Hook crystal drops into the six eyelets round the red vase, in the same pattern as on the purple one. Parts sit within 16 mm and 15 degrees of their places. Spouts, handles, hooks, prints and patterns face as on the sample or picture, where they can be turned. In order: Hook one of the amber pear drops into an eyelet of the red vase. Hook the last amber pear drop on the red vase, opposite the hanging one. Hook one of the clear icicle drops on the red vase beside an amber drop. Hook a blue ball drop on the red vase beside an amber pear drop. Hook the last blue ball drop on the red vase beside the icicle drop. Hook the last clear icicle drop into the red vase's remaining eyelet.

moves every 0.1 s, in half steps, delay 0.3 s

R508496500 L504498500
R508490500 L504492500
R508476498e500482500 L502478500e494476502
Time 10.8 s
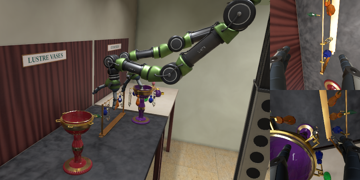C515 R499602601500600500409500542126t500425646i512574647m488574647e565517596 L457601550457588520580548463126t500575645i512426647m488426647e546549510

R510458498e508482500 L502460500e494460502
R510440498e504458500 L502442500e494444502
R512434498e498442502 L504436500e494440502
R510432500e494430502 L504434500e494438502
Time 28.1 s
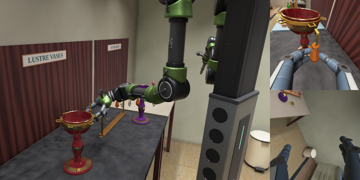C515 R636555655522550584541417538126t500425646i512574647m488574647e613556543 L445608496452550428416498555020t500518645i512483646m488480647e538555459

hold
hold
hold
L498500488502500499500
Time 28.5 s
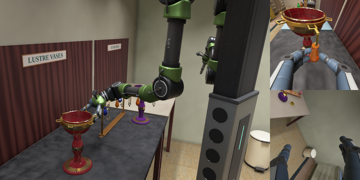C515 R636555655522550584541417538126t500425646i512574647m488574647e613556542 L442608492464551422410501543020t500518645i512483646m488480647e534556466

L493500477504500499500
L491500467505498496500
L493500464505500496500
L496500467
L498502473502500499500
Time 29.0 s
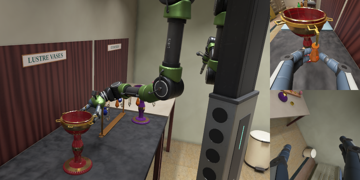C515 R636555655522550584541417538126t500425646i512574647m488574647e613556542 L441609490464553423409501542020t500518645i512483646m488480647e535556465

L500506483
L500512489
L500514496
L501514497
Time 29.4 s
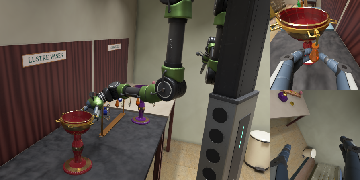C515 R636555655522550584541417538126t500425646i512574647m488574647e613556542 L441609485466555424409502542020t500518645i512483646m488480647e537556463

hold
hold
L502500499
hold
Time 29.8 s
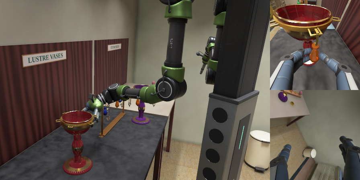C515 R636555655522550584541417538126t500425646i512574647m488574647e613556543 L440611484466555424409502542020t500518645i512483646m488480647e536556463

hold
Lt500488496m500514495
Lt500491497i500507497m500510496
Lt500497499i500502499m500504499
L501502497t500501500i500499500m500499500
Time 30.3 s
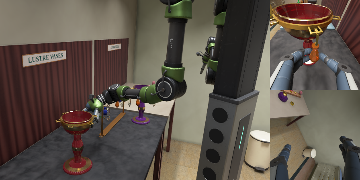C515 R636555655522550584541417538126t500425646i512574647m488574647e613556543 L441612484465555424409502542020t500518645i512483646m488480647e536556463

Lt500502500i500497500m500498500
Lt500500499i500499500m500499500
L503498501t500501500i500498500m500498500
L504496505t500507500i500493500m500493500
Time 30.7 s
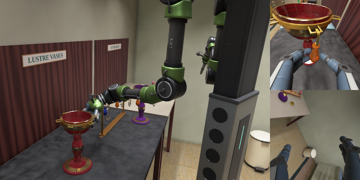C515 R636555655522550584541417538126t500425646i512574647m488574647e613556543 L441612484465554424409502542023t500520646i512482646m488479647e536556463

L507490512t500509500i500492500m500492500
L510484520500502500500t500507500m500496500
L512476532494508502500t500503500
L513472540488514502500m500501500
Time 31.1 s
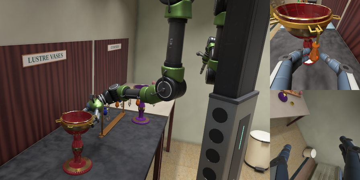C515 R636555655522550584541417538126t500425646i512574647m488574647e613556543 L441611485466555424409502542033t500526645i512477646m488473647e536556463

L512470547481524505500m500501500
L510466552473530508500t500499500
L507464555468538510500m500501500
L502460559464542512500
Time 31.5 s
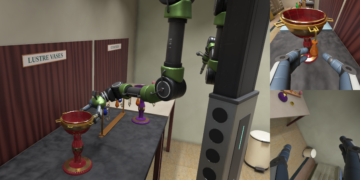C515 R636555655522550584541417538126t500425646i512574647m488574647e613556543 L443607492459550423413503548039t500529645i512473646m488472647e536556463

L499458563460546513500
L496456568456546515500
L497456570453548518500
L496454572452548519500
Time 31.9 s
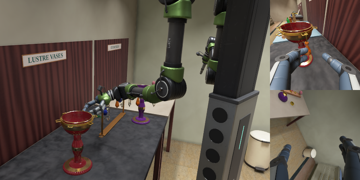C515 R636555655522550584541417538126t500425646i512574647m488574647e613556543 L443600502439531427426510567037t500528645i512473646m488473647e536556462

L495454575452548521500
L495454575450548521500
L496454577451546523500
L498456578449546524500
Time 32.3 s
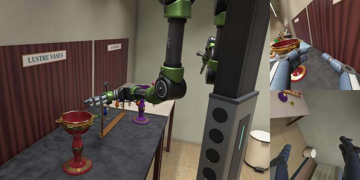C515 R636555655522550584541417538126t500425646i512574647m488574647e613556543 L441592516418504443445524580037t500528645i512473646m488473647e535556462

L501458581448544527500
L501460581448544527500
L503462580449542528500
L505464580447542529500
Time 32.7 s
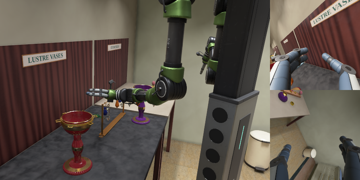C515 R636555655522550584541417538126t500425646i512574647m488574647e613556543 L440583530407478469463542583037t500528645i512473646m488473647e535556461

L507468579447540529500
L509470578448538531500
L511474577448538531500
L513478577447536534500
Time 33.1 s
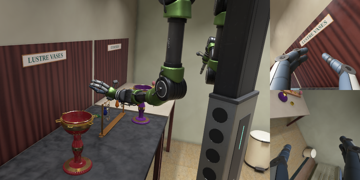C515 R636555655522550584541417538126t500425646i512574647m488574647e613556543 L441577545409458503474562574037t500528645i512473646m488473647e536556462

L515484576447536534500
L516488573447536534500
L517492571447534534500
L518496568445534534500
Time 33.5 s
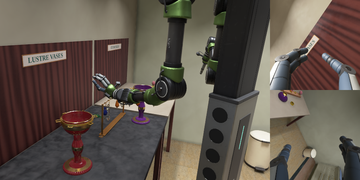C515 R636555655522550584541417538126t500425646i512574647m488574647e613556543 L443573560423448536474578557037t500528645i512473646m488473647e535556463

L519500566445534536500
L520506563445534536500
L518510557447534536500
L519514555447532536500
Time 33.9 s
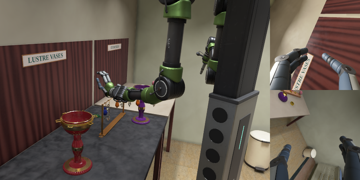C515 R636555655522550584541417538126t500425646i512574647m488574647e613556542 L447572573444451567467587536037t500528645i512473646m488473647e534556465

L520514550447532536500
L521518548445532536500
L519518544445534536500
L520520541445534536500
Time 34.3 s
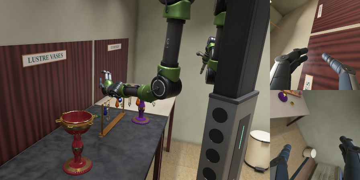C515 R636555655522550584541417538126t500425646i512574647m488574647e613556542 L451575584468466589453587516037t500528645i512473646m488473647e531556468

L521520537447534536500
L522520534447534536500
L522522530447534536500
L523522525447534536500
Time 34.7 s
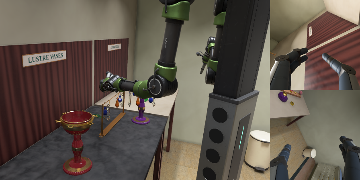C515 R636555655522550584541417538126t500425646i512574647m488574647e613556542 L455579592492493599436577501037t500528645i512473646m488473647e527555473

L523522521447534536500
L522520519447532536500
L523520515447532536500
L522518513449534535500
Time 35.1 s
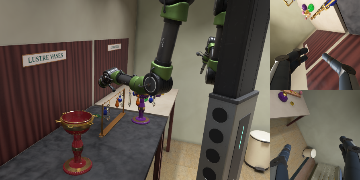C515 R636555655522550584541417538126t500425646i512574647m488574647e613556542 L459584597510524597421561493037t500528645i512473646m488473647e523554478

L524518506448534533500
L523516504448534533500
L524516501448532533500
L523514499448532531500
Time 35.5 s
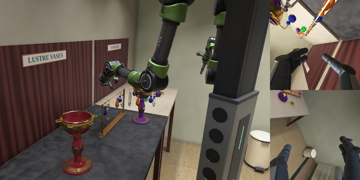C515 R636555655522550584541417538126t500425646i512574647m488574647e613556542 L463588599520555581409541495037t500528645i512473646m488473647e519553485

L524512495450530530500
L523510493451530530500
L524510491451528530500
L522508489453528527500
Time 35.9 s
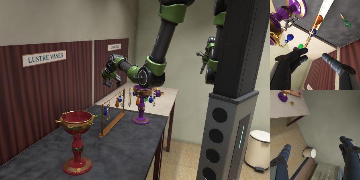C515 R636555655522550584541417538126t500425646i512574647m488574647e613556542 L467592599521578559403524502037t500528645i512473646m488473647e518551491

L521508488454526524500
L518506486459524522500
L513504490473516515500
hold
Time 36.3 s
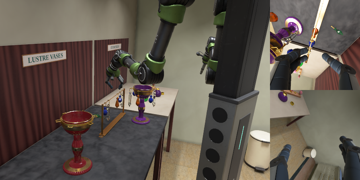C515 R636555655522550584541417538126t500425646i512574647m488574647e613556542 L471594597513595528402509515037t500528645i512473646m488473647e517548500

L500498496496502501500
hold
hold
L504502494490506506500
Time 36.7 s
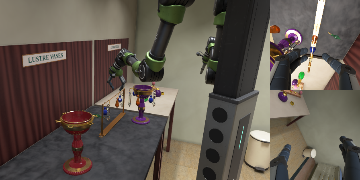C515 R636555656522550584541417538126t500425646i512574647m488574647e613556542 L472595595508598516402504521037t500528645i512473646m488473647e518547503

L509504490481512512500
L513504490475516514500
L511502489479514512500
L506502493486508508500
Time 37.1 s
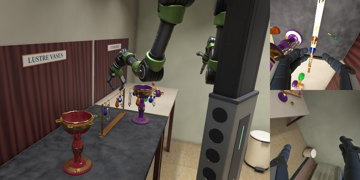C515 R636555655522550584541417538126t500425646i512574647m488574647e613556542 L472595595506599511403503524037t500528645i512473646m488473647e518547504

L502500495
hold
hold
hold
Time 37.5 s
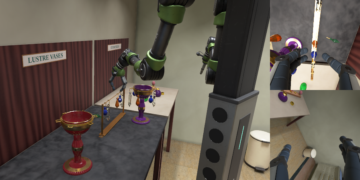C515 R636555656522550584541417538126t500425646i512574647m488574647e613556542 L474596594500600500405500530037t500528645i512473646m488473647e519546506

L499518498
L497540499
L497564499498502501500
L499574498
L499580498
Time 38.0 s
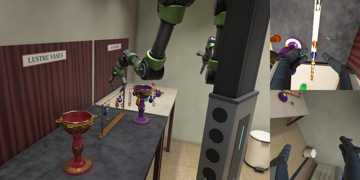C515 R636555655522550584541417538126t500425646i512574647m488574647e613556542 L474599594500600500405500530037t500528645i512473646m488473647e519546507

L500578496
L500566496
L500550496t500496500i500504500m500505500
L501532497t500488500i500511500m500512500
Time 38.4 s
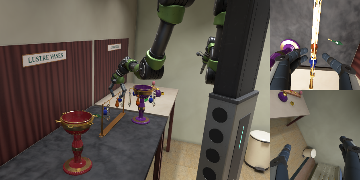C515 R636555655522550584541417538126t500425646i512574647m488574647e613556542 L473612594500600499405500531037t500528645i512473646m488473647e518545508

L501518497i500511500m500512500
L499508498t500499500i500501500m500502500
L499502498t500495498i500504499m500505498
Lt500499500i500501500m500501500
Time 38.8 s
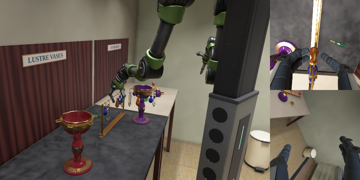C515 R636555655522550584541417538126t500425646i512574647m488574647e613556542 L473619594500600499405500531021t500519645i512481646m488482647e518544509

Lt500495499i500504499m500505499
Lt500494499i500505499m500506499
Lt500492497i500507498m500507498
hold
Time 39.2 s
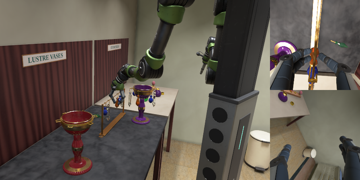C515 R636555655522550584541417538126t500425646i512574647m488574647e613556542 L473619594500600499405500531017t500517645i512482646m488484646e518544509

L500498494t500493497
L496498484503498501500
L494496472
L488496459i500507498
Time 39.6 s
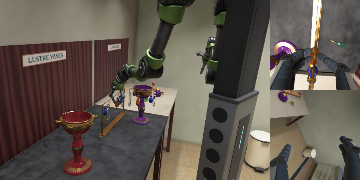C515 R636555655522550584541417538126t500425646i512574647m488574647e613556542 L473620594500600499405500531014t500515644i512483646m488486646e518544509

L487498449
L483498444
L483498444
L485500450
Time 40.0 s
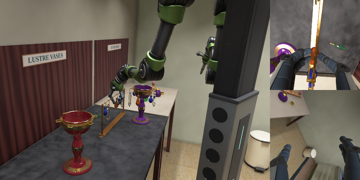C515 R636555656522550584541417538126t500425646i512574647m488574647e613556542 L472619588500600501405499530014t500515644i512483646m488486646e519547503

L488502459
L494502472
hold
hold
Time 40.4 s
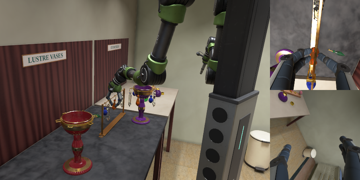C515 R636555655522550584541417538126t500425646i512574647m488574647e613556542 L469619580500600501405499530014t500515644i512483646m488486646e520550496

hold
Lt500495499i500505499m500503499
Lt500498500i500502500m500501500
L499498498t500501500i500499500m500499500
Lt500502500i500498500m500498500
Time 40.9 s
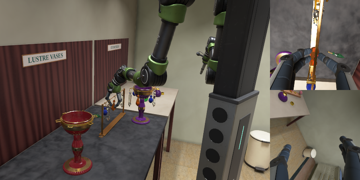C515 R636555655522550584541417538126t500425646i512574647m488574647e613556542 L469619578499600500405499530015t500516645i512482647m488486646e520551495

Lt500503500i500496500m500496500
Lt500504500i500495500m500495500
Lt500510500i500491500m500489500
Li500494500
hold
Lt500503501
